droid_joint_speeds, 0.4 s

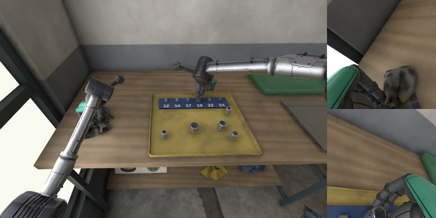R joints 103 23 -122 70 64 -59 92, 665 -177 50, 3 -1 -100, 87 -50 3, 18, tips 16 28 124, 25 61 125, 6 62 125, -10 43 56, -22 42 51. L joints 31 11 -16 94 -18 -104 65, 547 266 24, -1 0 -100, -50 -87 1, 0, tips 14 -38 125, 19 -52 126, 3 -50 126, -12 -47 122, -28 -49 109. Torso joints 271. Base. Head -1 39. Camera 128 -2 488, 71 -1 -70, -1 -100 0

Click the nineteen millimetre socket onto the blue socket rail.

[0.00, 0.00, 0.00, 0.00, 0.00, 0.00, 0.00, 0.94, -0.003, -0.063, 0.022, 0.006, 0.031, 0.011, 0.001, 0.027, 0.012, 0.000, 0.000, 0.000, 0.000, 0.000, 0.000, 0.00, 0.00, -0.01, 0.00, 0.00, 0.00, 0.00, 0.88, -0.003, 0.079, 0.016, 0.003, -0.075, 0.014, -0.001, -0.067, 0.010, -0.003, -0.054, 0.004, -0.007, -0.051, 0.005, 0.000, 0.000, 0.000, 0.000, 0.00, 0.00]
